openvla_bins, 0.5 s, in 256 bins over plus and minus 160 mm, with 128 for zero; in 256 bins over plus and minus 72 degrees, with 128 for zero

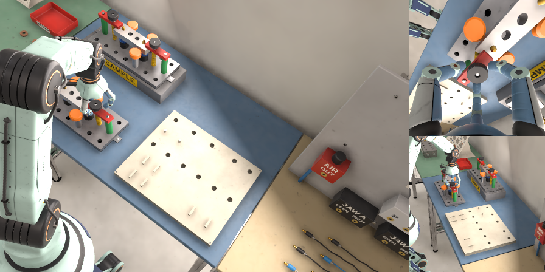R -365 -104 1188, -16 48 86, 40 -77 50, 48, tips 0 -32 147, 27 16 146, -28 16 147. Base. Camera 1149, 16 -49 -86

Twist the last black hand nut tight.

128 128 128 144 76 36 86 128 128 128 128 128 128 128 128 128 128 128 128
